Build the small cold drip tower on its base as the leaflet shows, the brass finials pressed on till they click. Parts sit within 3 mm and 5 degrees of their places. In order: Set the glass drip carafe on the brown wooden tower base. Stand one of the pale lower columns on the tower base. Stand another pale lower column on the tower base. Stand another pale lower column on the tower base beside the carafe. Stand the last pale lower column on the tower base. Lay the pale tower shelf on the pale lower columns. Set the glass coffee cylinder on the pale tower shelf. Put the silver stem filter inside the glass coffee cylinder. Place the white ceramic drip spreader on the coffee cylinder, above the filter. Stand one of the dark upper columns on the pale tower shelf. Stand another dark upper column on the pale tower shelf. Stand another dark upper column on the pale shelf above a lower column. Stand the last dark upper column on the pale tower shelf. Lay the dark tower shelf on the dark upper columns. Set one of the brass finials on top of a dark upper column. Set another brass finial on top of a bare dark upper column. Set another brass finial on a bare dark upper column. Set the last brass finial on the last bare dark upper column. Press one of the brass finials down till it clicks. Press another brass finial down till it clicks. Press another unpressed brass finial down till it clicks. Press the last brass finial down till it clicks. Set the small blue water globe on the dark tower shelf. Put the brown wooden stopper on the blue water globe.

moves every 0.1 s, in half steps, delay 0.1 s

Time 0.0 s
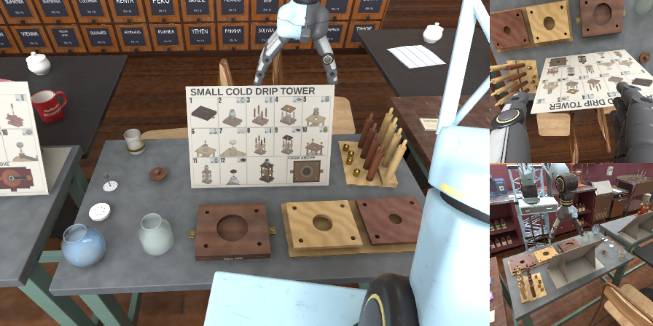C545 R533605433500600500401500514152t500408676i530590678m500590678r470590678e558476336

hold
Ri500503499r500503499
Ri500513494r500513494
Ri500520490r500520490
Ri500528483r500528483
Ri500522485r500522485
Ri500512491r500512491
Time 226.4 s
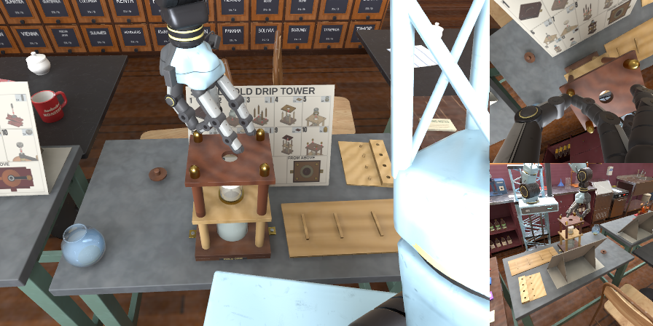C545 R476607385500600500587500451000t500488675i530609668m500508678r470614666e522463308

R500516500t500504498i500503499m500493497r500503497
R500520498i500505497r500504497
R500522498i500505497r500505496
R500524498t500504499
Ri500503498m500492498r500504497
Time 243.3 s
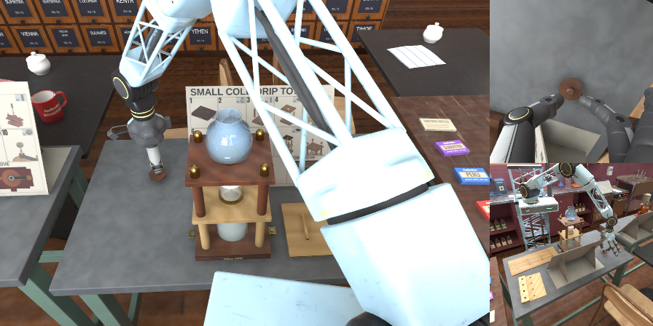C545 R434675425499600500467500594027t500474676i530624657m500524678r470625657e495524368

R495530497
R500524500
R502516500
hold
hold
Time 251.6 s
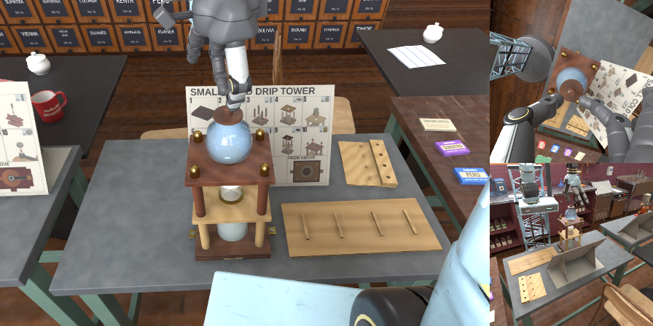C545 R494577373499600499465501594027t500474676i530624658m500524678r470623658e539455282

R518424464
R525436448502500500500
R531456437
R531472439
R525482450
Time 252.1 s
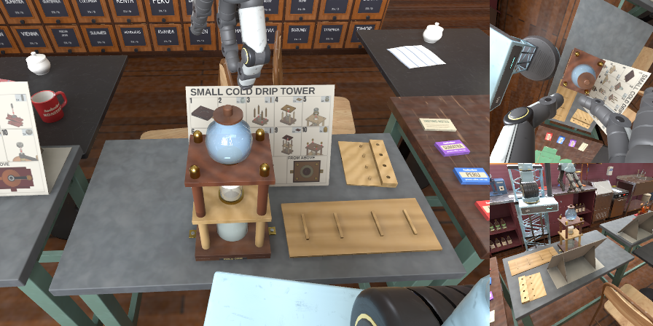C545 R500559359499600501465499594027t500474676i530625657m500524678r470625657e540455255

R517488470
hold
hold
hold
R500500498500500500500
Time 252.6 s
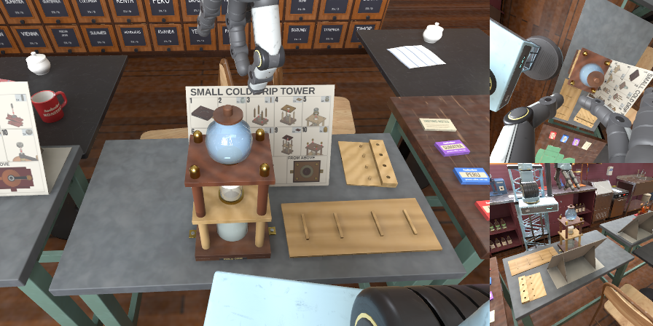C545 R502558355499600500465500594027t500474676i530625657m500524678r470625657e541456251

hold
R500500500
hold
hold
hold
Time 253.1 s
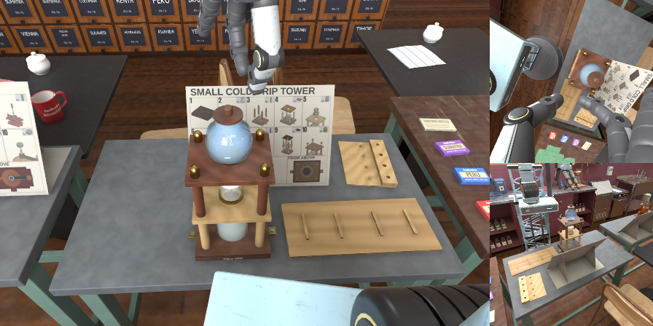C545 R502558355499600500465500594027t500474676i530625657m500524678r470625657e541456250

hold
hold
hold
hold
hold
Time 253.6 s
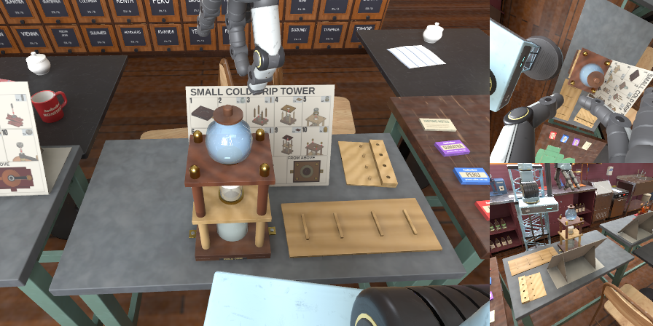C545 R502558355499600500465500594027t500474676i530625657m500524678r470625657e541456250

hold
hold
hold
hold
hold
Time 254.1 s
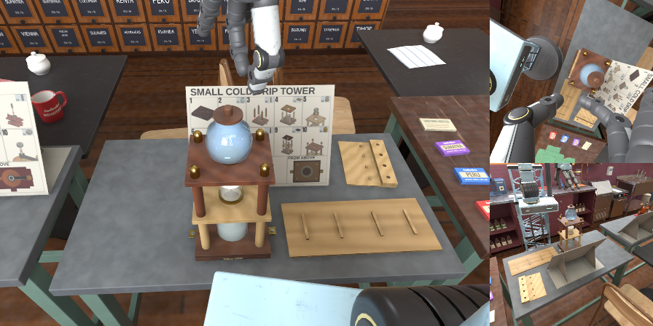C545 R502558355499600500465500594027t500474676i530625657m500524678r470625657e541456250

done
